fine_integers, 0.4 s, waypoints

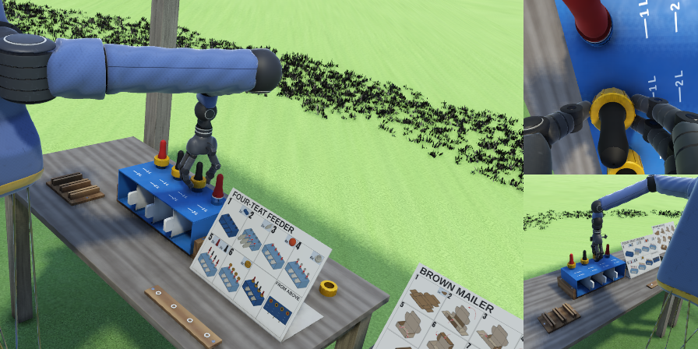R 782 -205 189, 0 0 -100, -90 44 0, 49, tips 0 -36 177, 15 36 178, -15 35 178. Base. Camera -664 -1280 1093, 79 45 -43, 55 -83 14
78163,-20481,18885,16649,-26634,13,4881,0,-3585,17672,1517,3591,17826,-1517,3501,17817,0,0,0

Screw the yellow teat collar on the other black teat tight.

78146,-20628,18903,5054,-30982,-22,3421,0,-2189,17339,1517,2356,17591,-1517,2376,17593,-3,-5,2
